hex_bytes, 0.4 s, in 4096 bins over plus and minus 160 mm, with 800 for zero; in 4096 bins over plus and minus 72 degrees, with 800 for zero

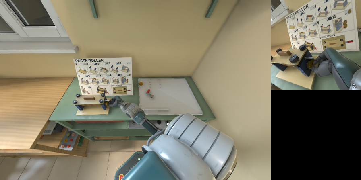R -190 576 348, -84 54 0, 0 0 100, 0, tips 15 36 125, 16 57 126, 6 44 74, -10 41 66, -21 39 60. Base. Head -39 50. Camera 619, 0 77 64, 100 0 0

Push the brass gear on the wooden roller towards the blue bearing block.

8027F586A800800800FFF800800800800800800800800800800800800800800800800800800800800
